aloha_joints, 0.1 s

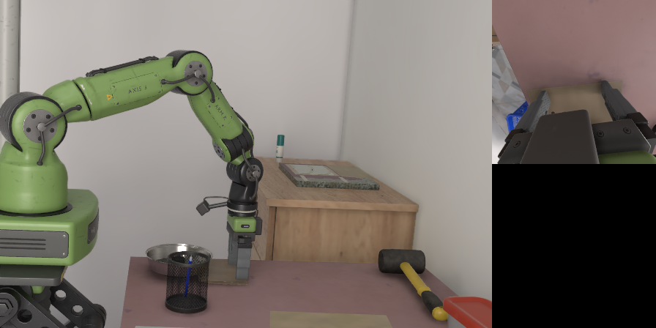R joints -24 65 -1 86 -1 29 21, 445 188 13, 0 0 -100, 6 -100 0, 94. Torso joints 205. Camera 247 -1250 493, 14 98 -17, 99 -13 7
[-0.422, 1.136, -0.016, 1.493, -0.018, 0.510, 0.361, 1.00, 0.205]

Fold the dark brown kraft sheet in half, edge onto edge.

[-0.420, 1.139, -0.017, 1.491, -0.018, 0.510, 0.359, 1.00, 0.204]
